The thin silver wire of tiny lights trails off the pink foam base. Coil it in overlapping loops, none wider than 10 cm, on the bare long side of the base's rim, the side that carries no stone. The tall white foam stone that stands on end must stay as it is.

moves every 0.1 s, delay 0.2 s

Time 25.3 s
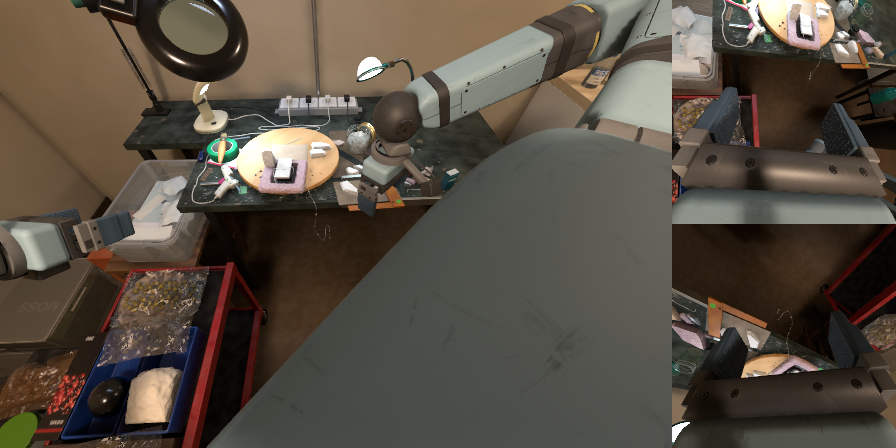C551 R527599347500600500433500425094e619516361 L409579314521553582598486484094e377599190

hold
R498506502500497502500
R495516506500493504500
R492528509502483508500
R489538511507472512500
R488542509513463513500
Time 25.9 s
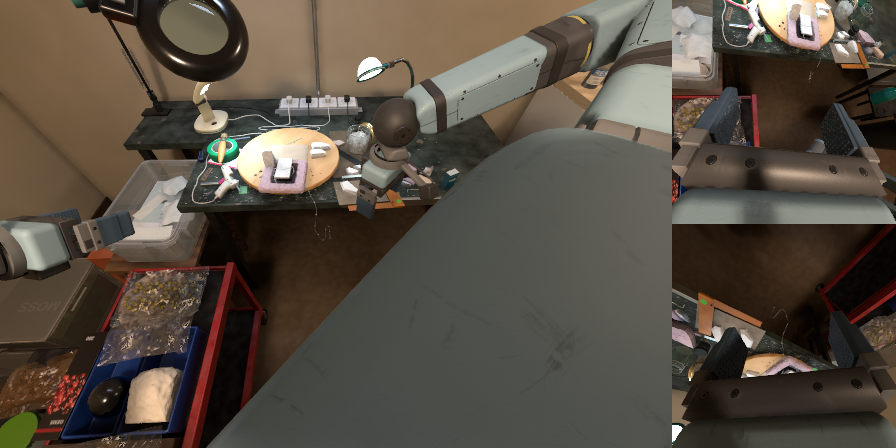C551 R525603349496600500440497420094e619519362 L409579314521553582598486484094e377599190

R488540505518457514494
R490536502522454513500
R492532500524454511495
R493528499526455510500
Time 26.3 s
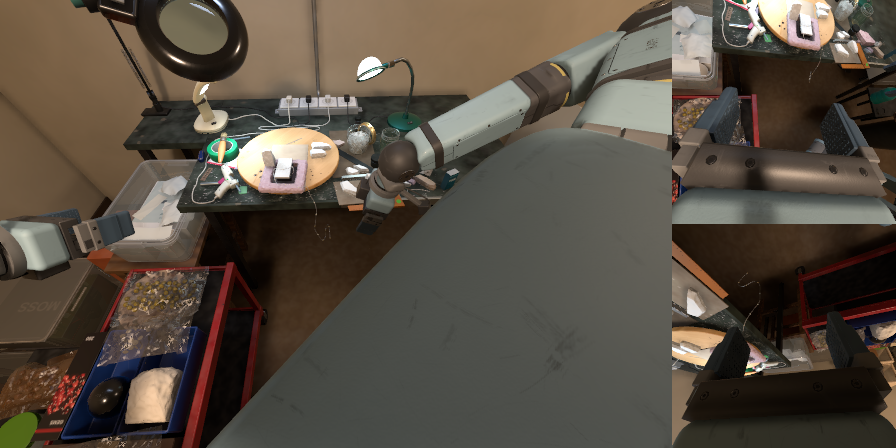C551 R520621352472595512494510401088e621530362 L409579314521553582598486484094e377599190

R494526499528456509495
R495524498529457507500
R496522498530458506496
R498520498532459505500
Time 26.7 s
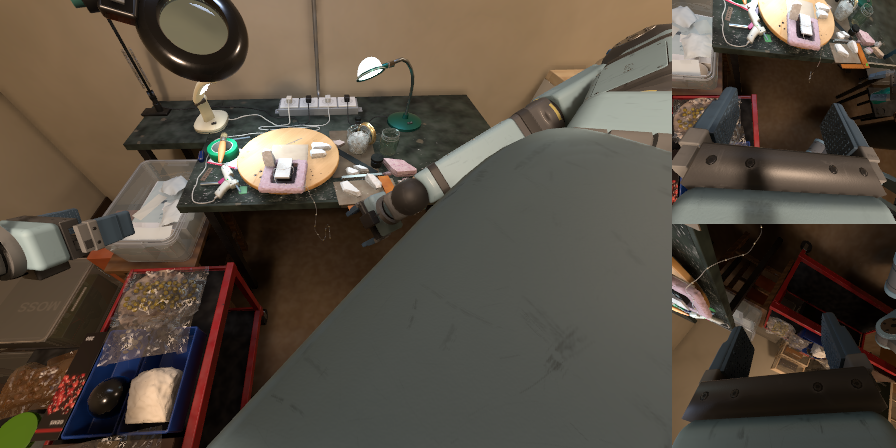C551 R517634352447583520551550430078e622538361 L409579314521553582598486484094e377599190

R498519498534461504496
R498519498535462502500
R499518498537463501495
R499517498538464501500
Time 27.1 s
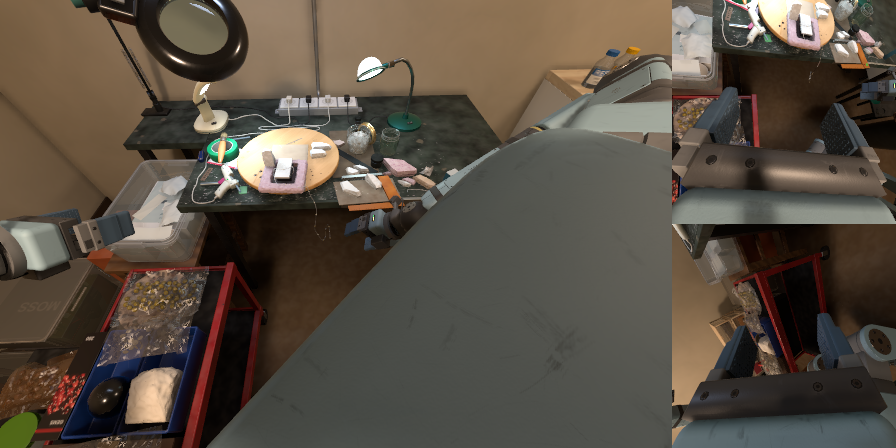C551 R516643350429568519570572502070e625547358 L409579314521553582598486484094e377599190

R499517498539466500496
R499517499540467499500
R499517499541468499496
R499517499542470498500
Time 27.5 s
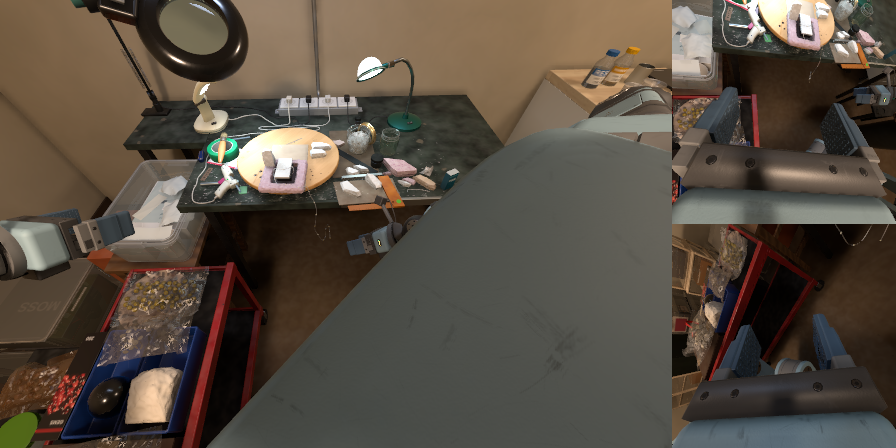C551 R516651350420557515548548574061e627556353 L409579314521553582598486484094e377599190

R499518499542471498496
R498518500543471497500
R497519500544471496496
R496519502544471496500
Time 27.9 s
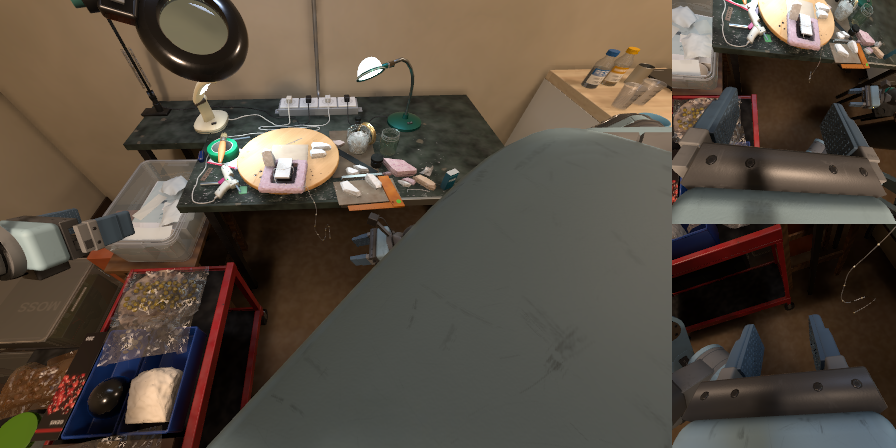C551 R515659349415551511506488599053e628566349 L409579314521553582598486484094e377599190

R496520503544472496496
R496521506544474496500e497522490
R496522508545475496494e497524487
R495523514546476494500e496526485
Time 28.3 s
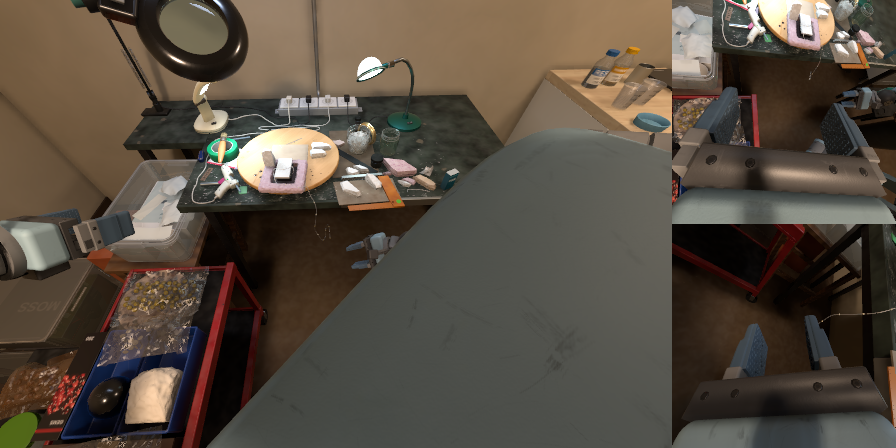C551 R514667350414550508466430563045e626574346 L409579314521553582598486484094e377599190

R494525521547479493495
R494528532546483492500
R494530544543489491500
R493529552537495491500e480539480
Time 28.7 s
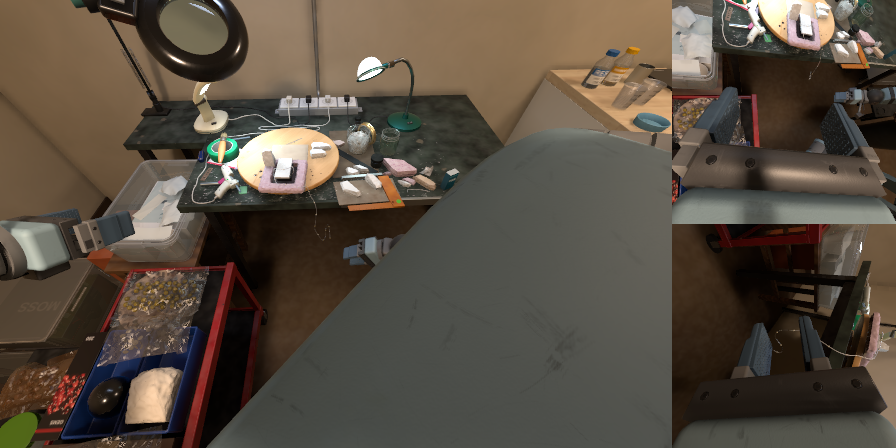C551 R511678358414550514449415489034e624586339 L409579314521553582598486484094e377599190

R492528555530501492500e474539482
R491526554523505494500
R490524550516508496500
R490518541510508497500
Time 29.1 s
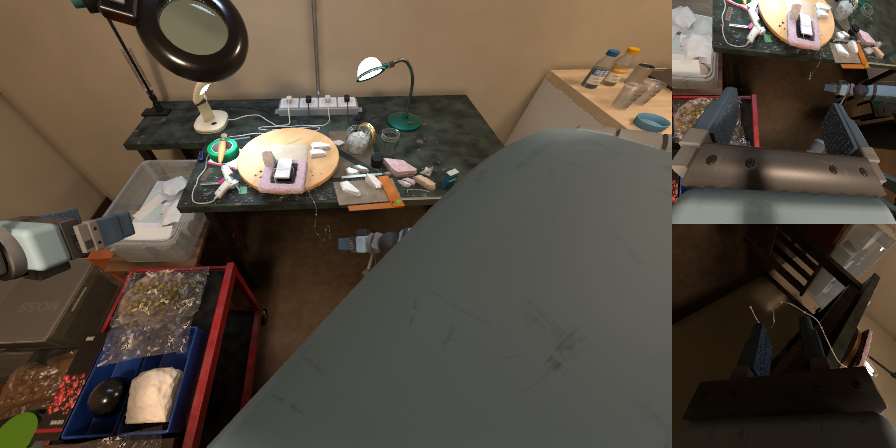C551 R508691381419547535441439446034e616603331 L409579314521553582598486484094e377599190

R490514529505506498500
R493509517502504499500
R497503507
hold
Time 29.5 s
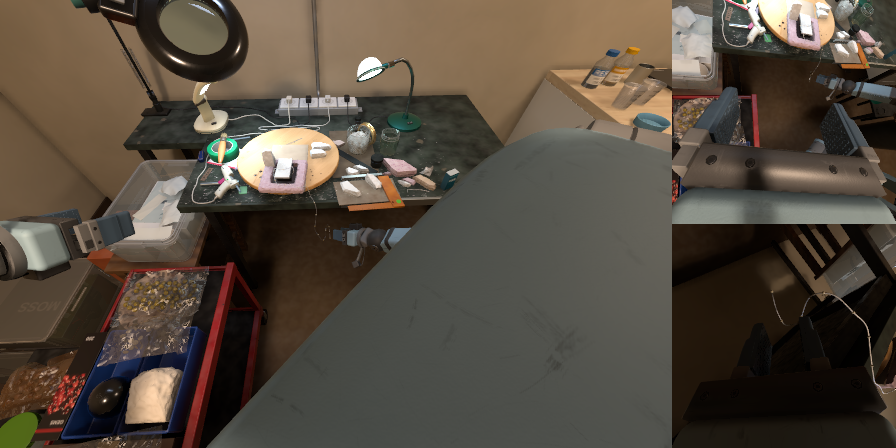C551 R503699396425545548434450444034e602615328 L409579314521553582598486484094e377599190

hold
R499501500500500500480
R495505504
R490509507499501500500
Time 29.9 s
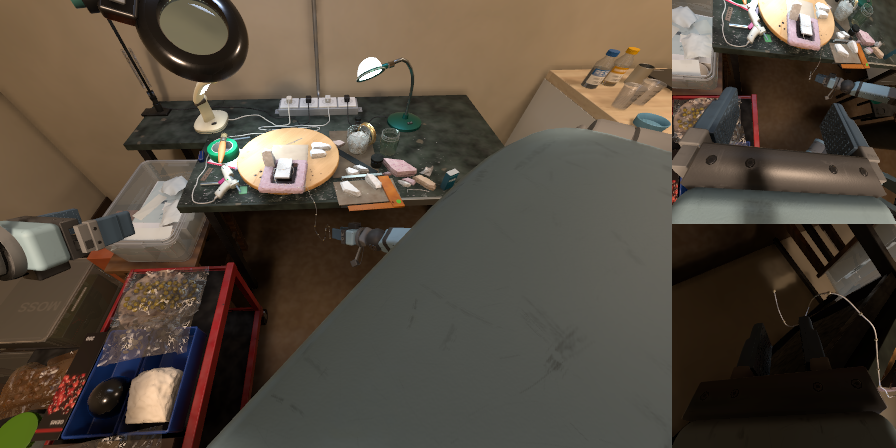C551 R503699397425545549434450444034e600616328 L409579314521553582598486484094e377599190

R487511509
R487512509499500500500e481502514
R489510509499500500500e483500515
R491507508499501499486e485500510
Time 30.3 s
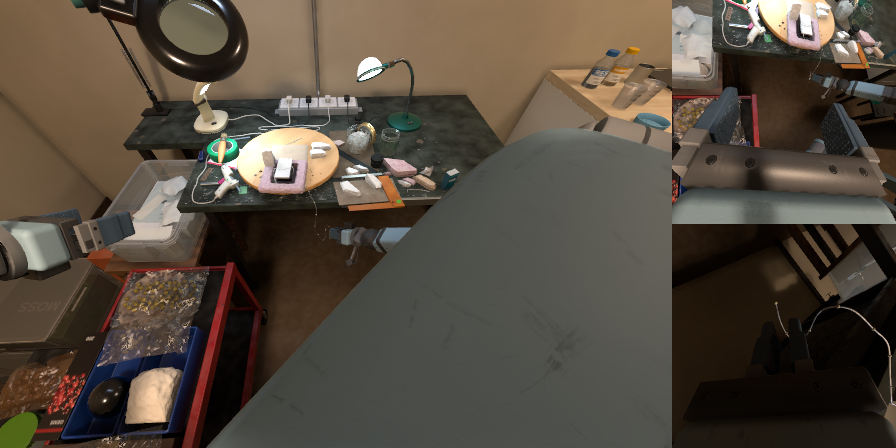C551 R498703400426545549433449445014e595618330 L409579314521553582598486484094e377599190

R492503507e488500507
R493500507e491499506
R496500505e496500504
Re499500501
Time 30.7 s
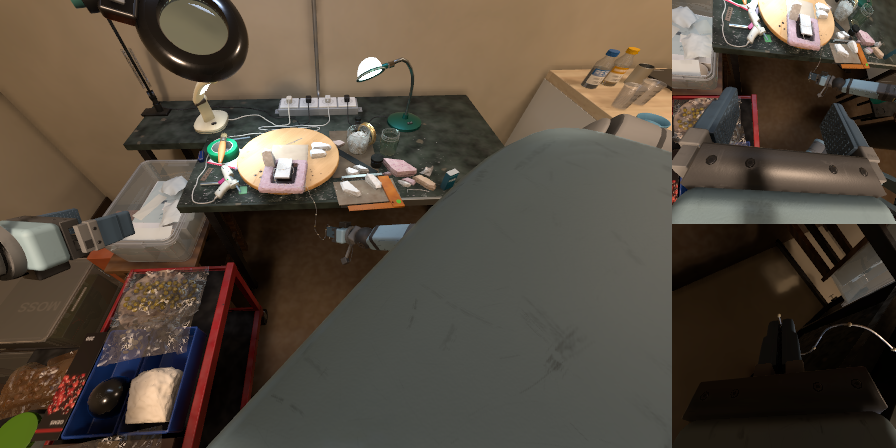C551 R494706404426546549433449446000e588618335 L409579314521553582598486484094e377599190

hold
hold
hold
R503499494498502500500
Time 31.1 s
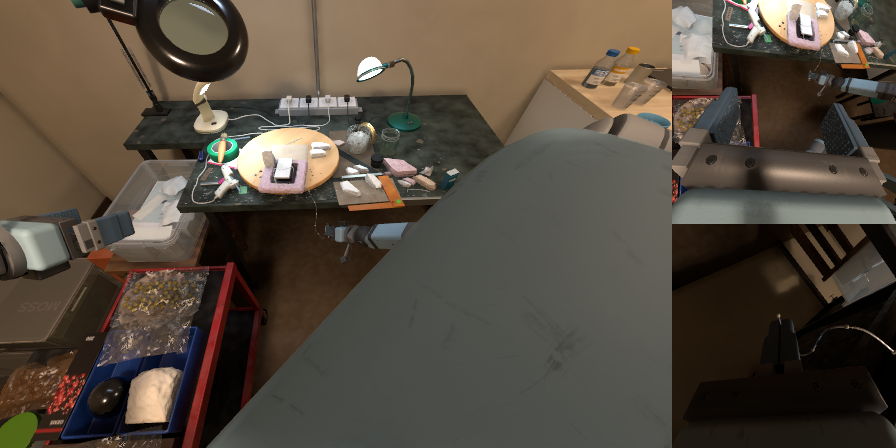C551 R494706404426546549432449446000e587618336 L409579314521553582598486484094e377599190

R506497487496505499500
R510493479495509499500
R513488473493511500500
R516481466492512502500
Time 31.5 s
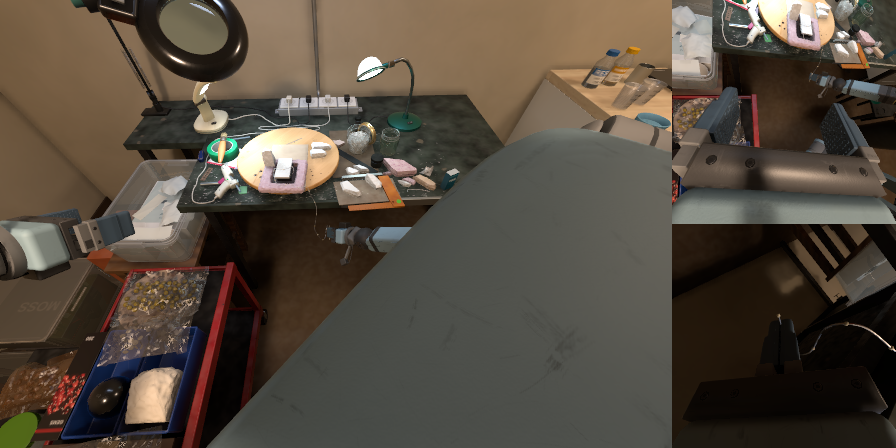C551 R495705401429549551429448452000e589619331 L409579314521553582598486484094e377599190

R515473463491512503500
R515467463491511503500e499514419
R513463467491511503500e496507429
R512459473491510502500e492504439
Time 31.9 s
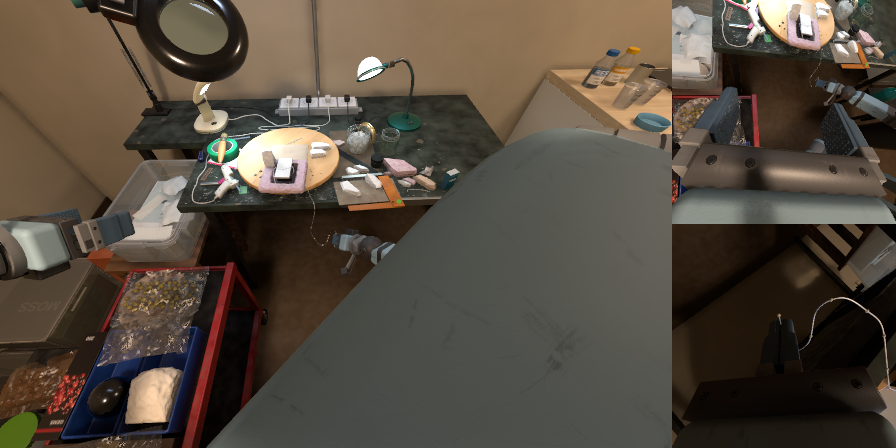C551 R502695386437554556424441472000e594630297 L409579314521553582598486484094e377599190

R511454479492509501500e490501450
R510451484493508501500e492499463
R510450489493506500500e494498476
R509450494494504498500e496499488
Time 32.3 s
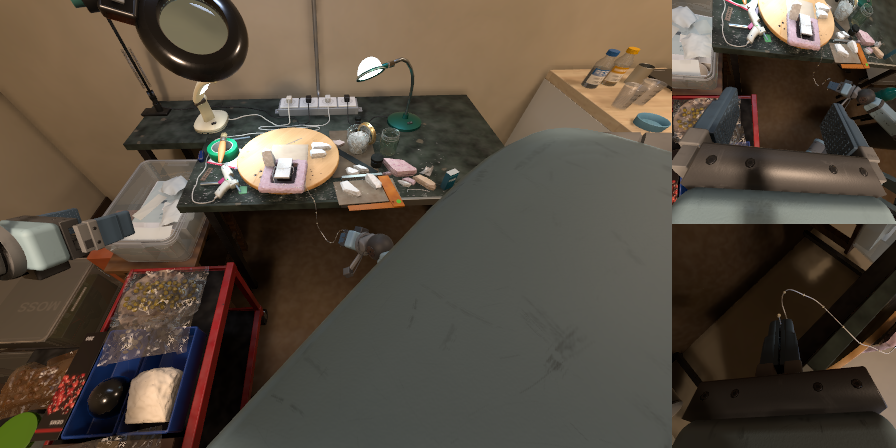C551 R508676374444561557423437491000e592632270 L409579314521553582598486484094e377599190

R509449499495503497500e499500499
R511450505497502494500e503501511
R513452511498500491500e507501524
R515454517500497488500e511500536
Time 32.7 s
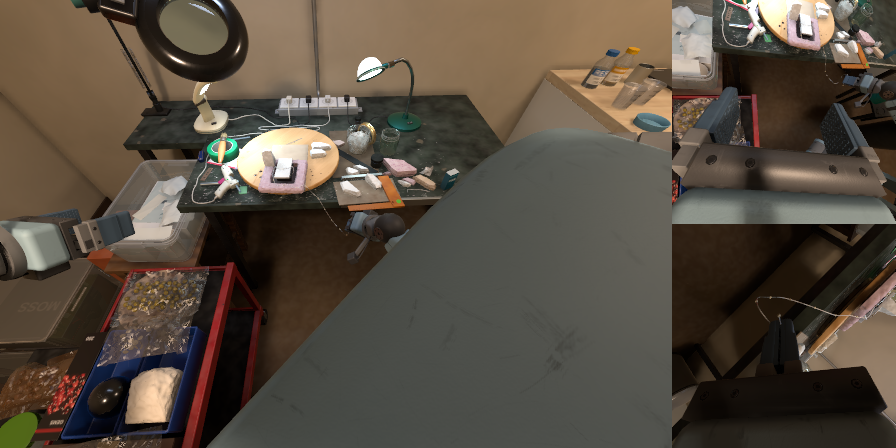C551 R513654372450568555420440501000e591631263 L409579314521553582598486484094e377599190

R516456522503495485500e515497545
R515456524506493483500e518494551
R514455525508491482500e520489553
R512454525511489482500e522484553
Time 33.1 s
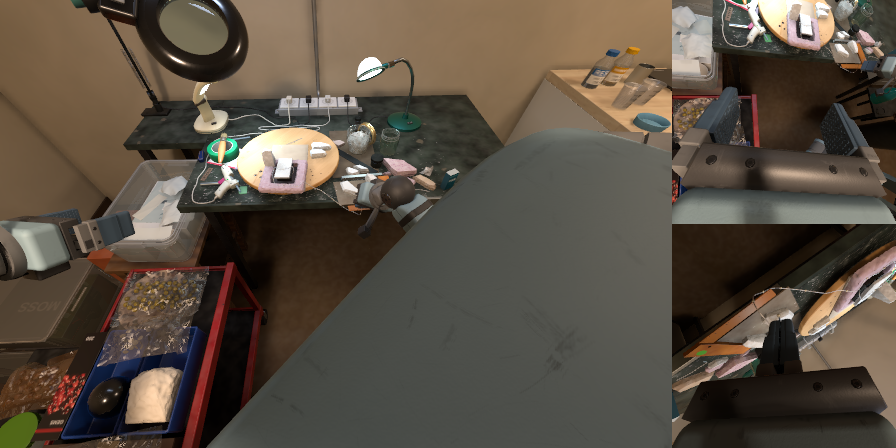C551 R520634380462575554410458496000e596631278 L409579314521553582598486484094e377599190

R510453524514488482500e527477552
R506452523517487484500e538464556
R502451524518486486500e536459552
R500451526519486489500e532457546
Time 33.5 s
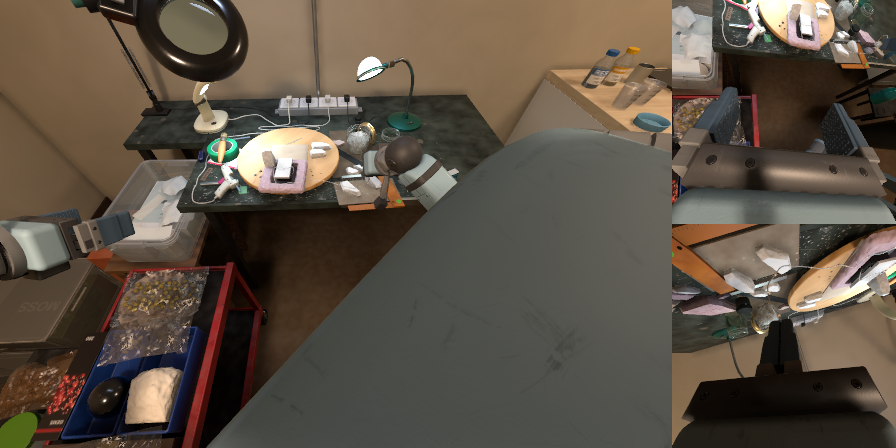C551 R525613391473573563404486474000e606623301 L409579314521553582598486484094e377599190

R497452528520487492500e529456539
R496454530521487495500e519465529
R496455532521488498500e509477520
R496458531520490499500e504484516
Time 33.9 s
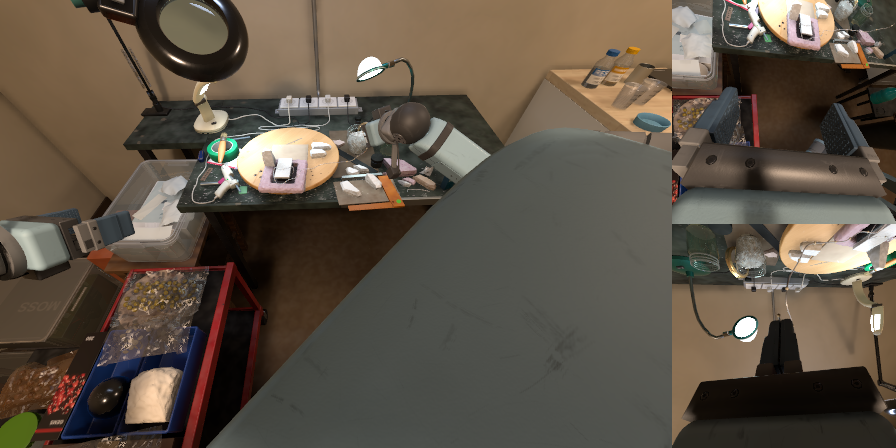C551 R524591403469556576412512455000e620604323 L409579314521553582598486484094e377599190

R496461528518492500500e502487514
R497469521515494501500
R499478515511495501500
R500489508
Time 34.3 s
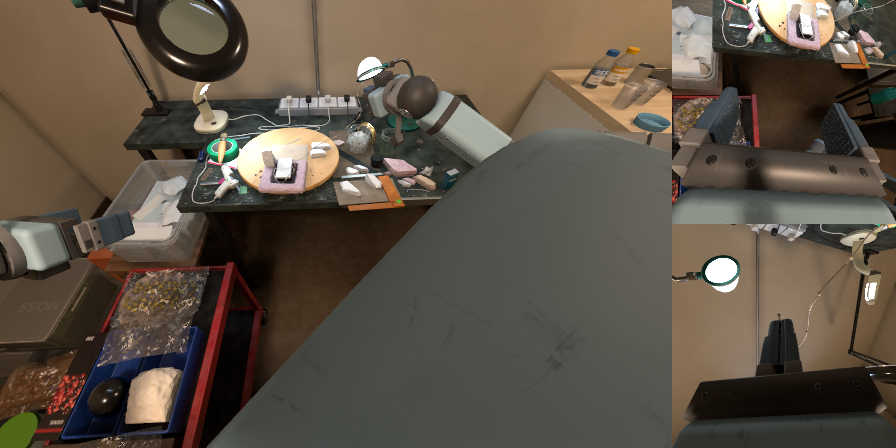C551 R523573416457534584419527448000e623595331 L409579314521553582598486484094e377599190

R500497502502500500500
hold
hold
hold
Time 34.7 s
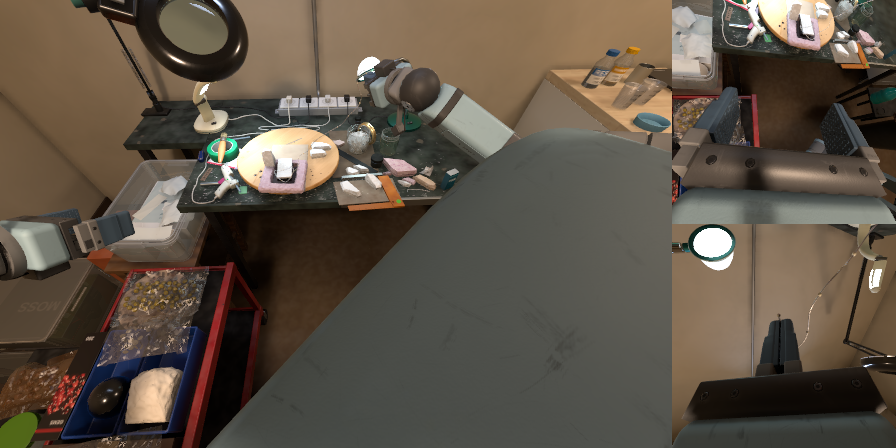C551 R522569419455527585420531448000e624593333 L409579314521553582598486484094e377599190

hold
hold
hold
hold
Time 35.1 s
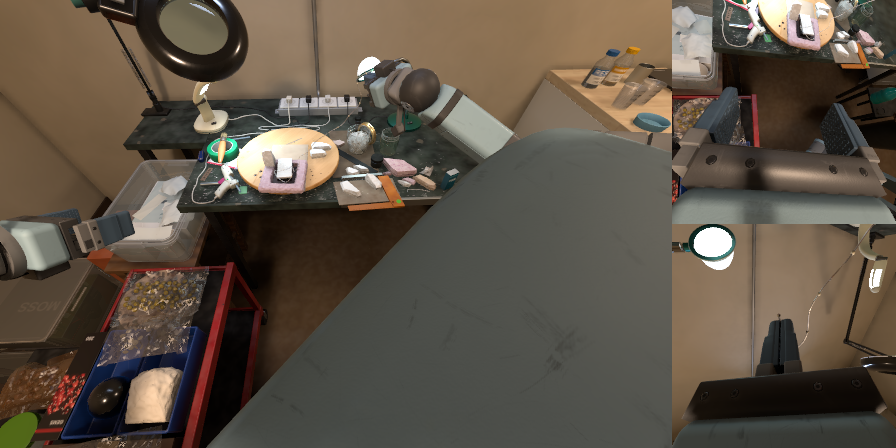C551 R522569419455527585420531448000e624594332 L409579314521553582598486484094e377599190

hold
hold
hold
hold
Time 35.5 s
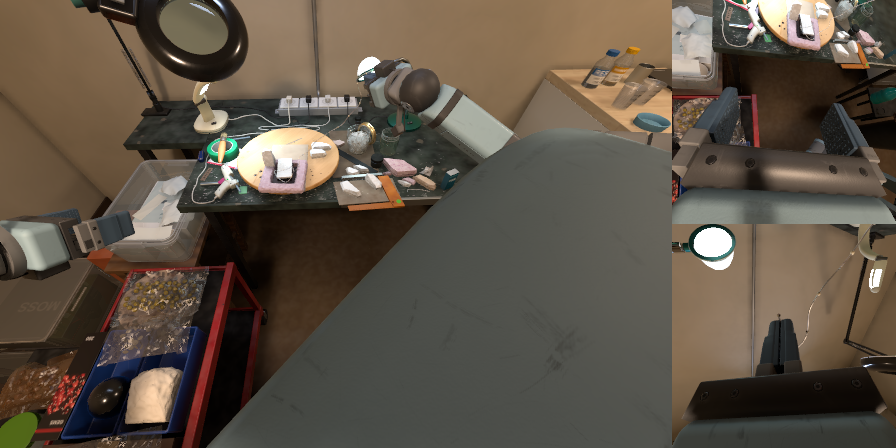C551 R522569419455527585420531448000e624594332 L409579314521553582598486484094e377599190

hold
R498499501502496501500
R495498501505492503500
R493496501508488505500
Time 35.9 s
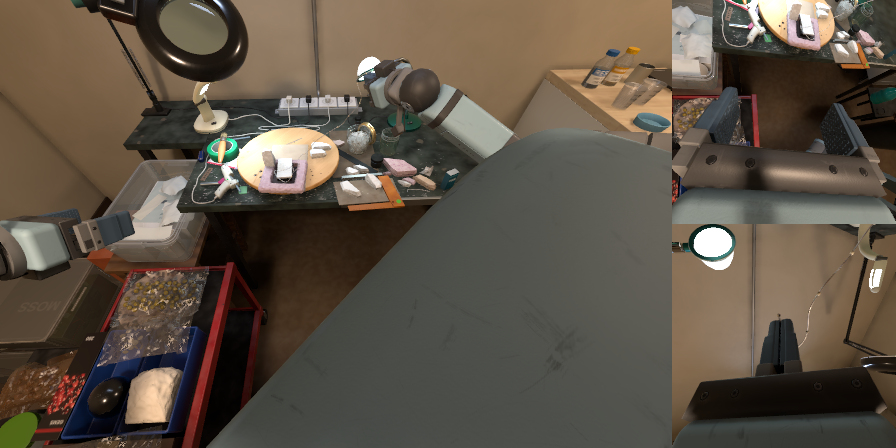C551 R522569419454526585421531448000e624594332 L409579314521553582598486484094e377599190

R491495501511485506500
R489493500515484509500
R489491498517483511500
R490491495518483512500
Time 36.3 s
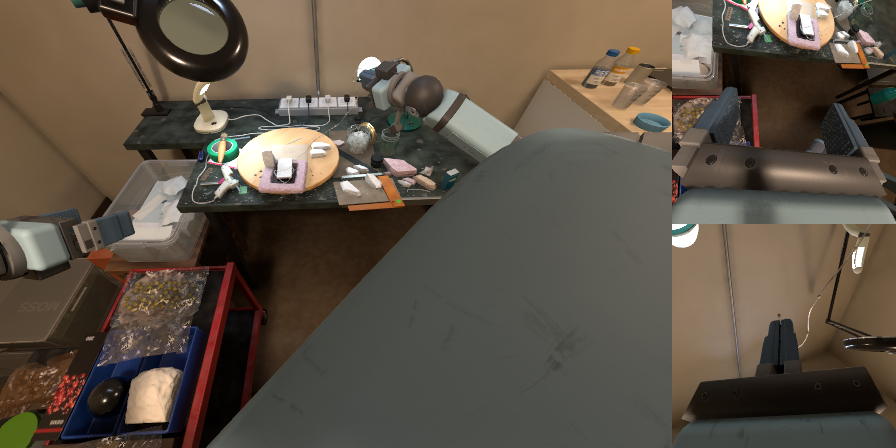C551 R519567419437510577429533437000e627592330 L409579314521553582598486484094e377599190

R492492491519484514500
R493493487519485517500
R493493484518486519500
R494492480516486521500
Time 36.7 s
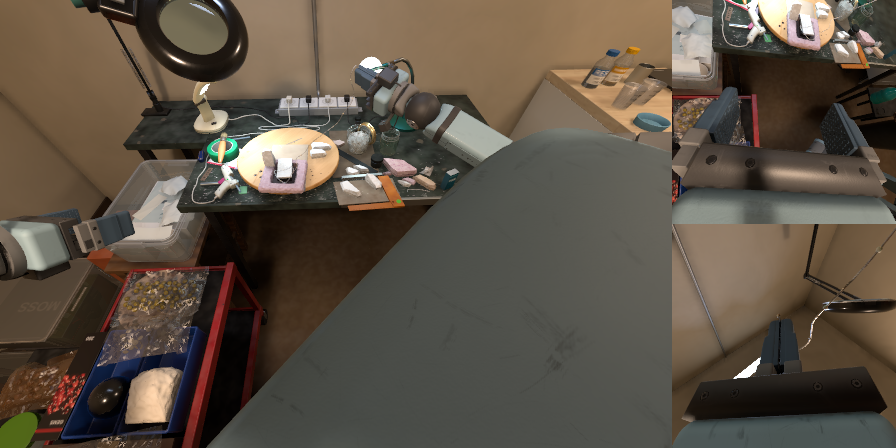C551 R515563416421477557438538431000e628592328 L409579314521553582598486484094e377599190

R493492476514486522500
R491491469511486518500
R488490463508485513500
R485490460504484505500
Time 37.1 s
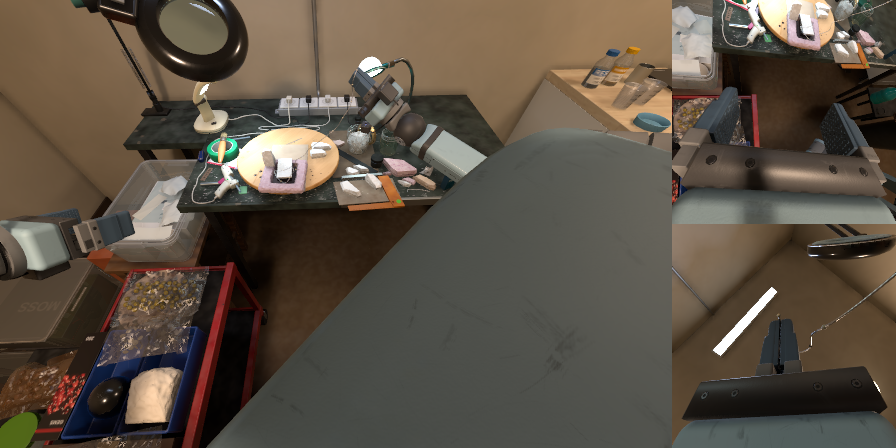C551 R512560407425442532442535427000e620602326 L409579314521553582598486484094e377599190

R482493461499485499500
R482496465495486497500
R483498469494487497500
R486499476495490497500
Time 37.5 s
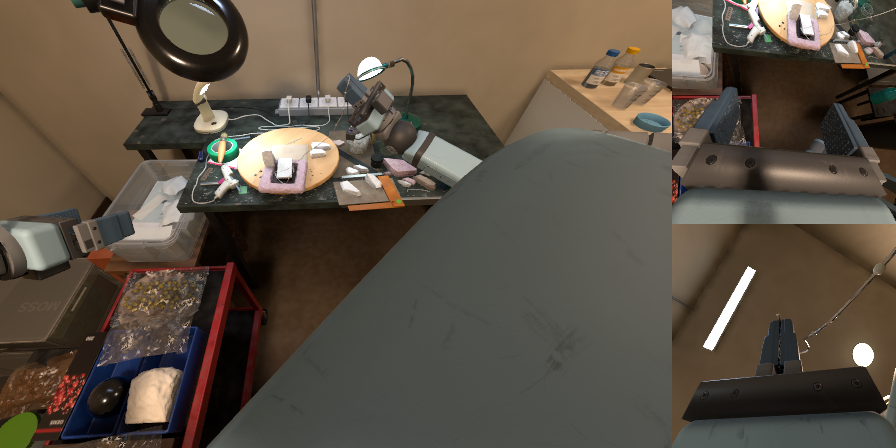C551 R505557390424437513457534416000e621601327 L409579314521553582598486484094e377599190

R489499484495493498500
R495499492497496499500
hold
R500500500
